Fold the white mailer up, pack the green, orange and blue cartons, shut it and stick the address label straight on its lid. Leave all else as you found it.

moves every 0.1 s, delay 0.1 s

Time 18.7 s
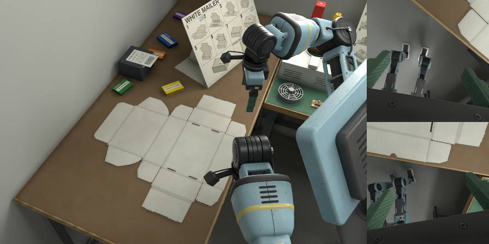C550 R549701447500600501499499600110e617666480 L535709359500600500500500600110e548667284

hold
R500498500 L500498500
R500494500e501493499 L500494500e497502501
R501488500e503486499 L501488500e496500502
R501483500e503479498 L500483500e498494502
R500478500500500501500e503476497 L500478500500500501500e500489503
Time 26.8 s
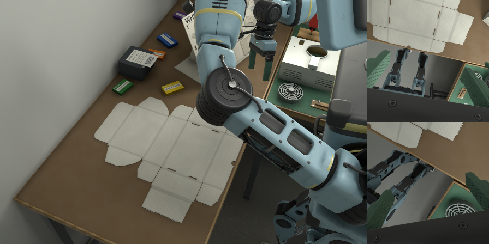C550 R564714483499594466467531589110e635669533 L522660448500600499539500592110e519627374

R490506457504479505500e459500498
R493503462506479505500e460494496
R496503466507479504500e461491495
R499503470507480504500e464488494
R501504475507481504500e467487493
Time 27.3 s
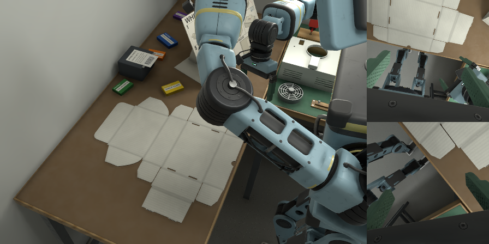C550 R561717463502597477433519572110e613666531 L522660448500600499539500592110e519627374

R502503480507483503500e470485492
R502503484507485503500e473484492
R503503487507486503500e476483491
R504503490507487502500e479485491
R504502493507489502500e482485492
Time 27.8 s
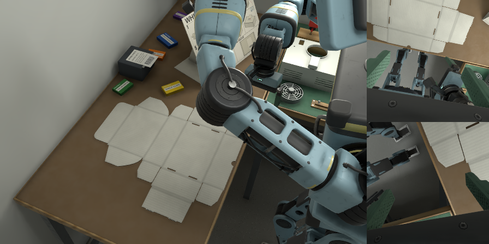C550 R562718455502599489416507553110e601659527 L522661448500600499539500592110e518627374

R503502496506491501500e485487493
R503502498505492501500e488489494
R502501499504494501500
R502501499503496501500e494494496
hold
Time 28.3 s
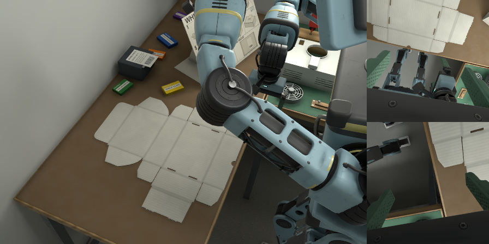C550 R564719453500600500408500540110e593653523 L522661448500600499539500592110e518627374

R500500500500499500500
hold
R500500500
hold
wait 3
R500500499
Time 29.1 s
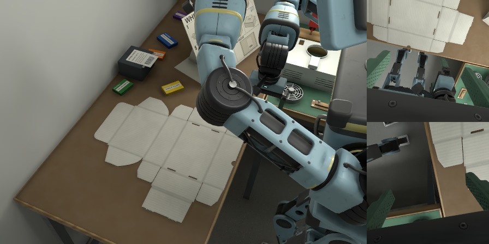C550 R564719453500600500408500539110e593652523 L522661448500600499539500592110e519627374

hold
hold
hold
R497507490500500500460 L493524494500500500490e492504489
R494515481500500500460 L487549487e483515480
R491518476500500500460 L483561483
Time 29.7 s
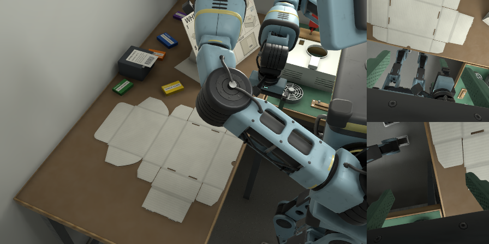C550 R564721450500600500408500539097e588654520 L520667447500600499539501592101e515630370

R490516476500500500460 L483558484500500500500
R492516476500500500460 L484558485
R493517477500500500460 L486558485
R492517477500500500460e479510479 L485558484499500501500
R492517477500501500468 L484558484
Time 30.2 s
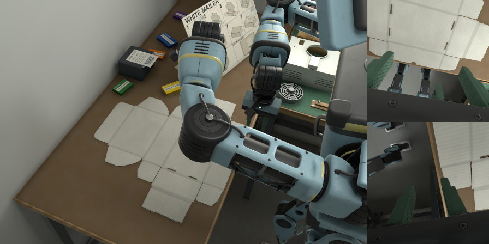C550 R559731437500600500408500539025e575661509 L512699438500600499539501592100e508647360

R492517478 L484558485e494535486
R493520479 L484559485
R493523485 L484559485
R494526491 L486557486500501500500
R495528497 L490559490
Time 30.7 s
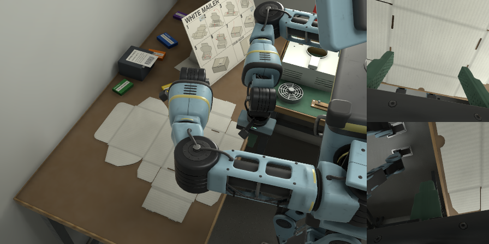C550 R555740427501600500408500540000e569667500 L504728430500600498539502592100e506661355

R496527500 L495557495
R497516501 L498536498500500501500
R499505500
L500500500
hold
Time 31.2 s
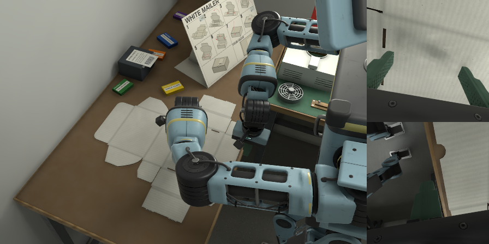C550 R554750427500600500408500540000e569673498 L501750427499600498540502592100e508673354

hold
R500500501
R497504502 L499504500
R491511505 L499512500
R490515505 L500518500
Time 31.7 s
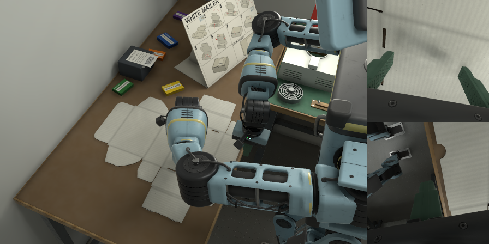C550 R553752427500600500408500540000e569675498 L501751427499600498540502592100e508674355

R493513503 L500519501
R498509501 L501514501
hold
R500504501499500500500
hold
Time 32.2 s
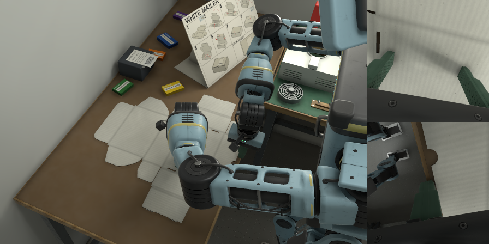C550 R550756428500600500408500540000e570676498 L501755427500600500540500592099e509676354

hold
R495503503 L501512497
R491500505e498495500 L501512495
R490494505
R492487504
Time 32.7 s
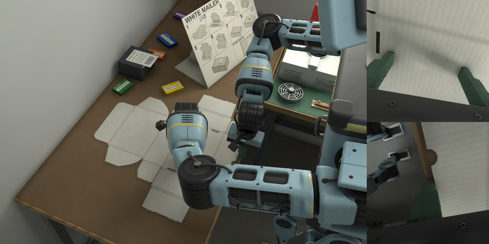C550 R550756429501600499408501539000e569675498 L501755427499600500540500592099e508676354

R491481505
R490481505501500502500
R489482505
R489485505
R495498502
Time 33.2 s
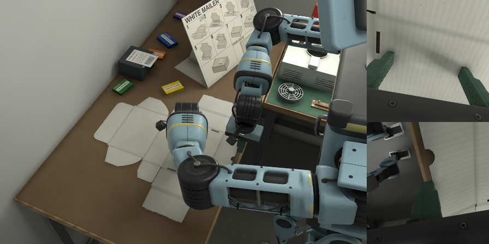C550 R548748430501600499408502539000e569670500 L501755427499600500539500592099e508676354

R502511499
R506520497
R507521496
R505514497
hold
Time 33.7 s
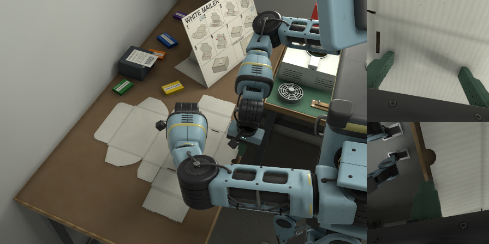C550 R551755428500600500408500539000e570675498 L501755427499600500539500592099e508676354

R500500500
hold
R499500501
R494500503
R490499505500500501500
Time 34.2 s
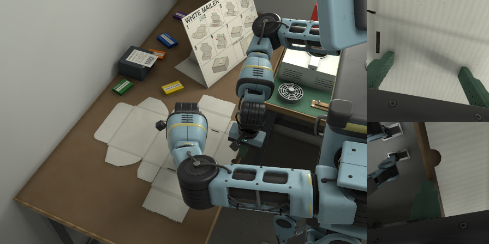C550 R551755428500600500408500539000e570675499 L501755427499600500539500592099e508676354

R490494505503499507500
R491487505506500513500e495487498
R488483506507501516500
R486482507507501515500
R485484507506500512500
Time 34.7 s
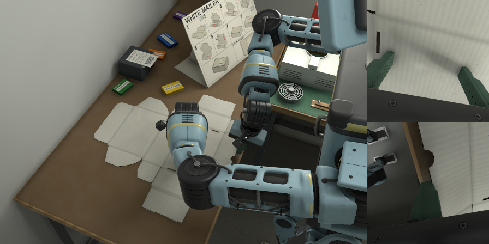C550 R547750430482598507410481538000e568670498 L501755427499600500539500592099e508676354

R484486508503501509500
R483488511496505505500
R483490514489509501500
R484493518486511499500
R485495519486511498500
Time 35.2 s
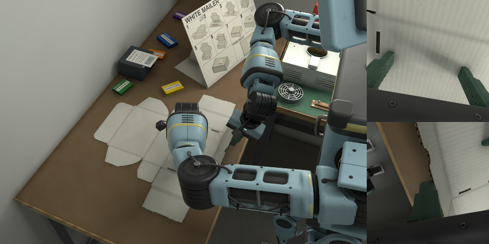C550 R541743433473596504414475545000e571668503 L501755427499600500539500592099e508676354

R485497520486511497500
R485498521486512496500
R483501522487513495500
R482505523489514494500e515501512
R481513524491514492500
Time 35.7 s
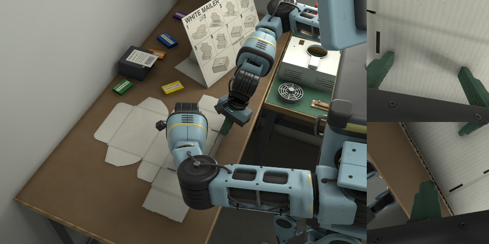C550 R533742443479596482426497567000e585669516 L501755427499600500539500592099e508676354

R480518523494513490500
R487515515497509493500
R494507507
hold
hold
